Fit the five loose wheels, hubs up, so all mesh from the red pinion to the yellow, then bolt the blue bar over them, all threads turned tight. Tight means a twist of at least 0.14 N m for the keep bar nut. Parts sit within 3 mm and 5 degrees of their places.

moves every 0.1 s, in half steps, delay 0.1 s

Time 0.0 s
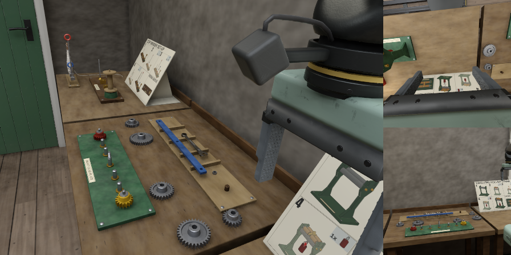C526 R529546300500600500456500590110e445467272

hold
B500505500
B500518500
B500534500
B500546500
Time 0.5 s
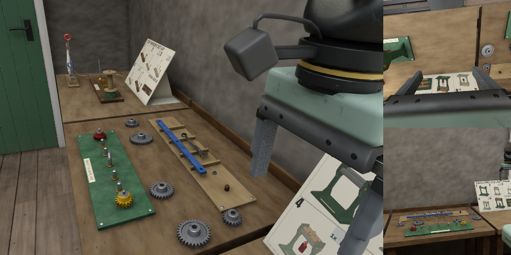C526 R527546304500600500456500590110e444467274

B500550500
B499547499
B499536499
B500520500
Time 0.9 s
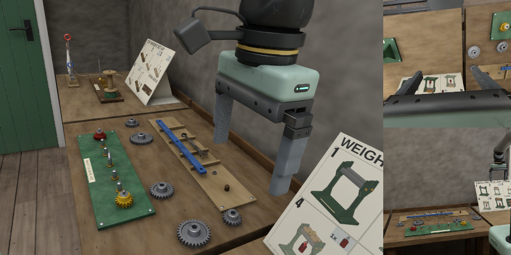C526 R517546323500600500456500590110e435467293

hold
hold
hold
hold
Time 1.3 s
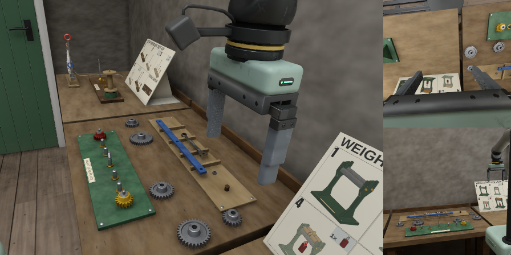C526 R516546326500600500456500590110e432467297

hold
hold
R497522512500500500495
R495544526500498500485
R492564540500496500500
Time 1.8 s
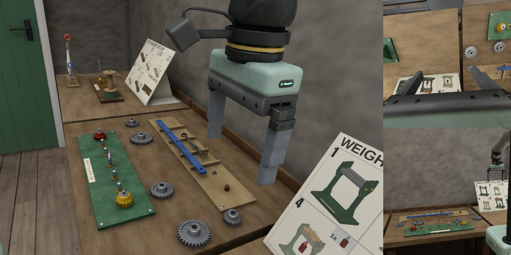C526 R516548327500600500456500590105e433467298

R489578547500496500491
R488584549
R489586552500496500491
R490584550
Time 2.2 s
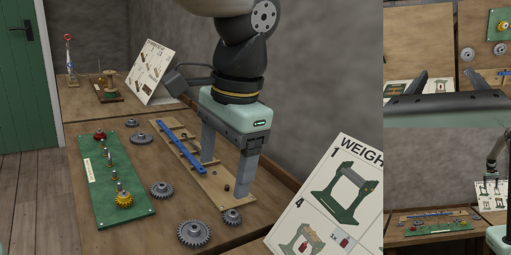C526 R514564336500600500454500589086e437470306

R490584550500496500491
R490584550
R490584550503496499490
R490584550503496499500e523534559
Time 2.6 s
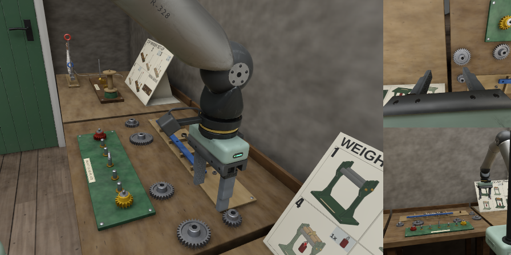C526 R511583347500600499451501587068e442475318

R490584550500496500492
R490582550
R490576546500498500496
R492558534503498499500
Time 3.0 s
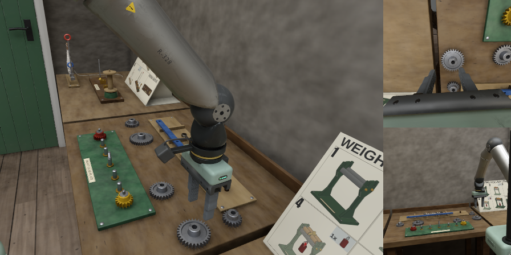C526 R509602359500600499449500586050e448483331

R494538524503498499500
R498518510500498500500
R500506504
R500500500
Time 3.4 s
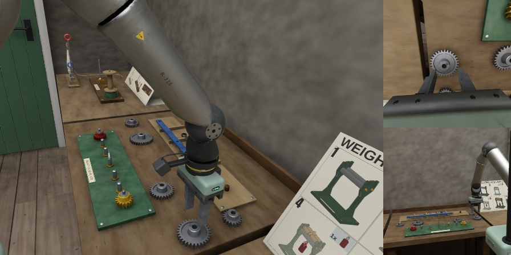C526 R508611364500600500448500585046e451488336

hold
hold
hold
R500518494500500500497
R501534487500500500495
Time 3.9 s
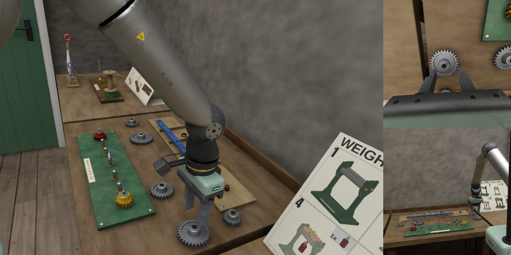C526 R508611364500600500448500585045e451488337

R500536489
R499528493
R499522497
R501516498
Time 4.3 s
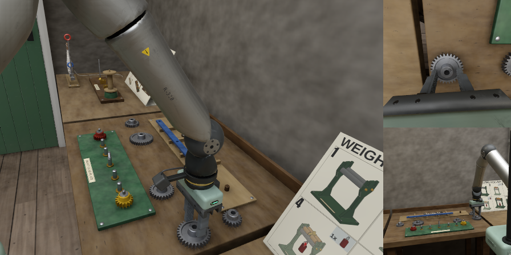C526 R508619362500600500448500585041e454491338

R500510500
R500506500
hold
hold
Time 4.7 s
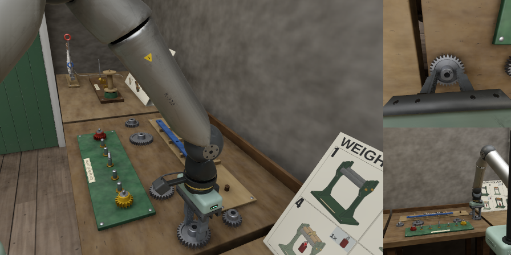C526 R508621362500600500448500585041e455492339

R500500500500500500460
hold
hold
hold
hold
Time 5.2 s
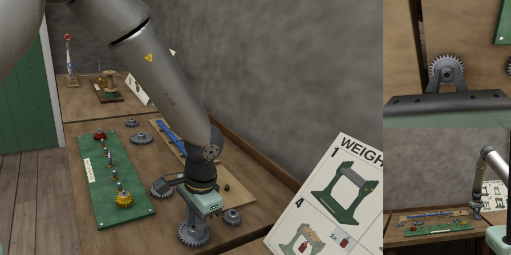C526 R508621362500600500448500585027e456492339

hold
R500474500
R499444502
R495416507
R484408517
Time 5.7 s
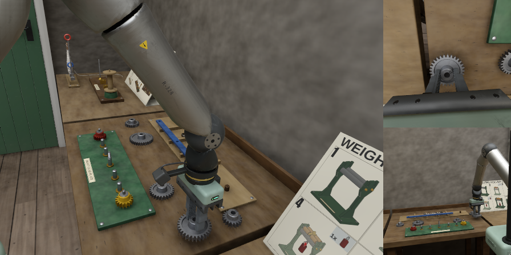C526 R508613362500600500448500585027e453489337

R463434543
R442470567
R433492578e456502527
R430496579500498500500e457506530
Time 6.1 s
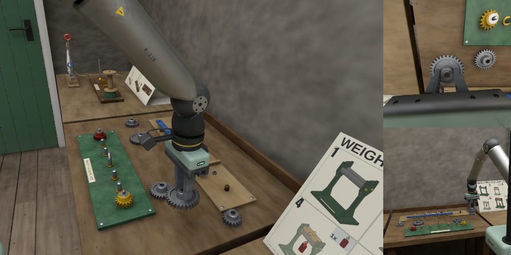C526 R498601373500600500448500585027e443483334

R430500579e461508527
R430500579
R430498579
R430498579502498501500
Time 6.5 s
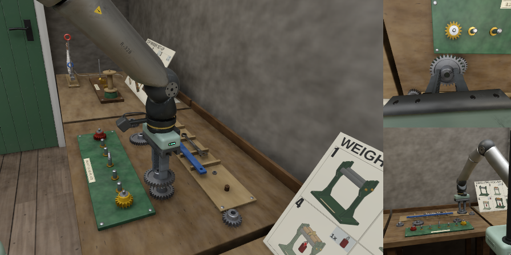C526 R483601390500600499447500585027e434485340

R430500579
R430498579
R428498578
R430498579500498500500
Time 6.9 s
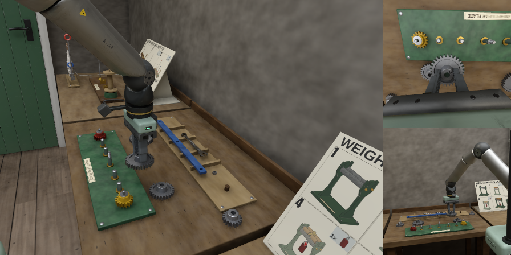C526 R465601410500600500446500584027e425490348

R431498577e462532534
R431498577
R430498579
R432498580
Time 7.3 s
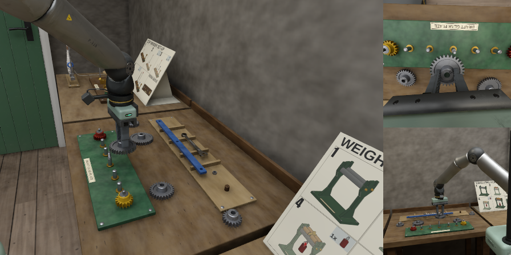C526 R452601425500600500446500584027e419496354

R430498579502498501500
R431500577
R434506574
R438514570
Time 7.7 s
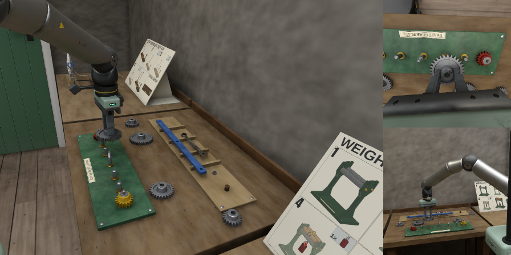C526 R437602442500600500445500583027e414505362

R459526546
R483532519
R498520504
hold
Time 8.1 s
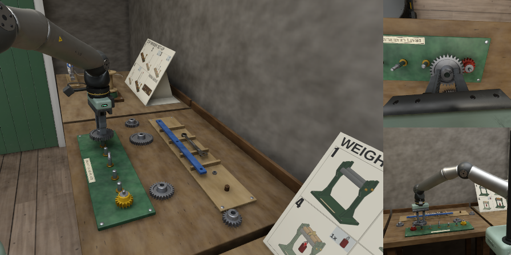C526 R429608451499600500445499583027e411516368

R501498498
hold
R500500500
R501504498
R501510498498498499500
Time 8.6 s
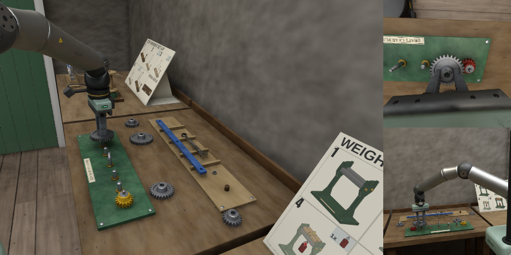C526 R429608451499600500445499583027e411516368

R501514498
R500514500500500500500
R500514500
R500514500
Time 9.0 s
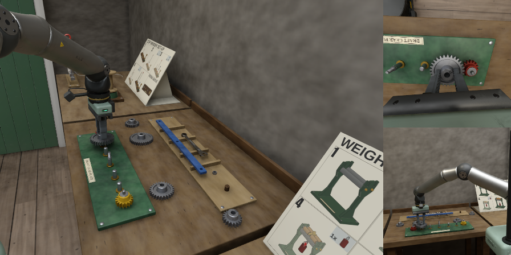C526 R429612451500600500444500583027e411518369

R500514500
R500514500
R500512500
R500508500
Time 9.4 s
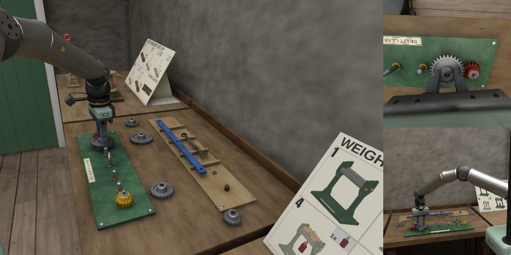C526 R429615451500600500444500583027e411519370

R500504500
R500502500
hold
hold
R500502500500500500510
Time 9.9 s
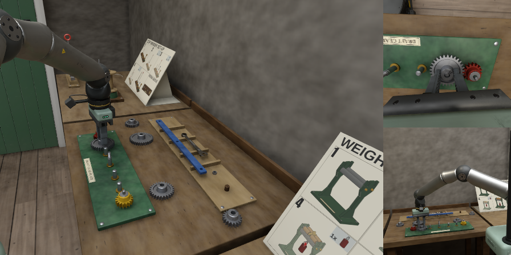C526 R429617451500600500444500583027e411520370

hold
hold
hold
R500484500
R500458500e491480490
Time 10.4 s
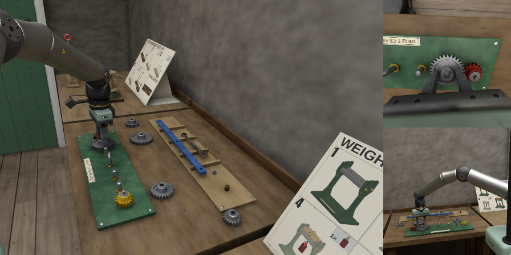C526 R429617451500600500444500583037e411520370

R516442487
R542446468
R568462452
R580482443
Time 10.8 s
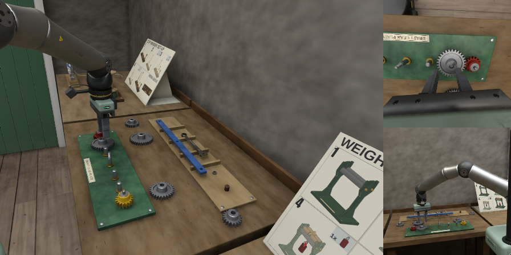C526 R433606447500600500444500583037e412513367

R585496436500500500503
R588500435
R585500436
R585500438
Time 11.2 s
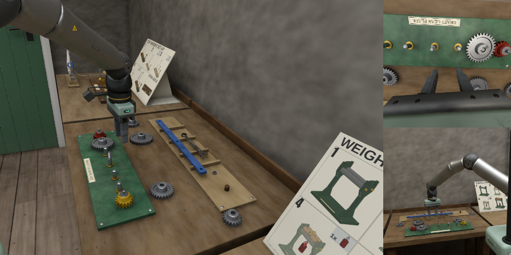C526 R452604434500600500444499583040e420503361

R587500437
R587500437e536484481
R587500437
R585500436
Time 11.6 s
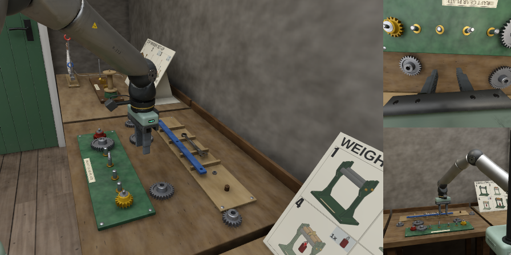C526 R471604420499600500444499583040e429498355

R588498435498502499503
R588500435
R587500437
R587500437
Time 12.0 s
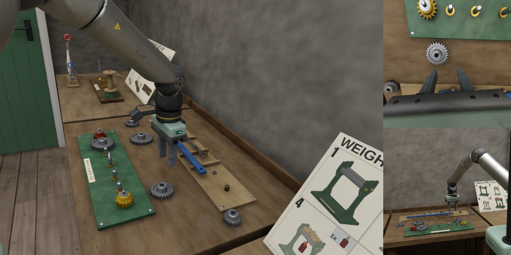C526 R490604406500600500445500584043e439495351

R587500437
R587500437
R585500438500500500503e544506484
R585500436e544508484
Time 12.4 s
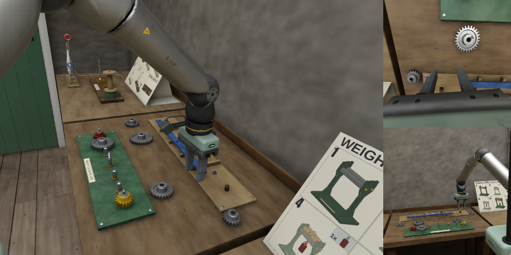C526 R512604390500600500445500584044e452496345

R585506438
R581516441
R562528455
R534536475
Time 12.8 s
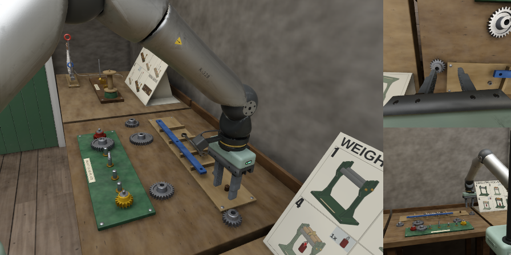C526 R528606378499600500445500583046e461498343

R510532491
hold
R500502500
hold
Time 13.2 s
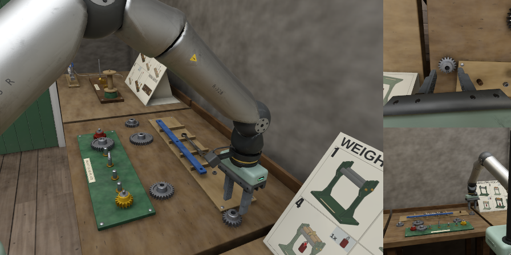C526 R532612375500600500445500584046e465502343

hold
R499516502500500500497
R499532502500500500495
R500534500
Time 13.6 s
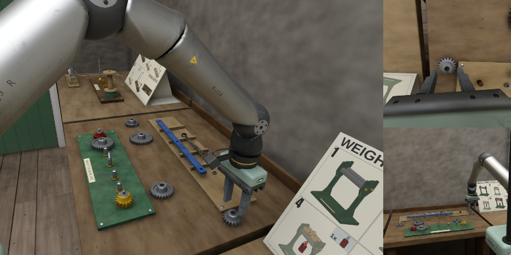C526 R532614375500600500445500584041e466502343

R501526498
R500520500
R500516500
R500510500
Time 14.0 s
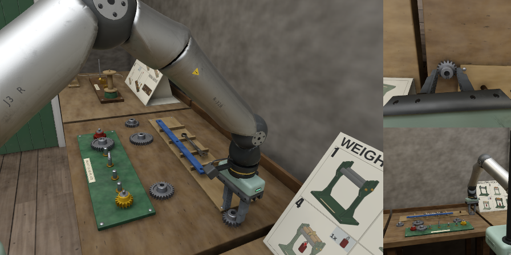C526 R532620375500600500445500584041e468505344

R500506500
hold
hold
R500500500500500500460
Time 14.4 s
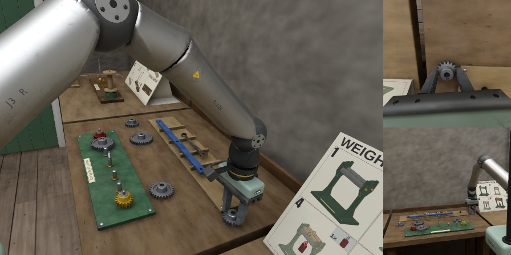C526 R532621375500600500445500584041e468506345

hold
hold
hold
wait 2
R500474500
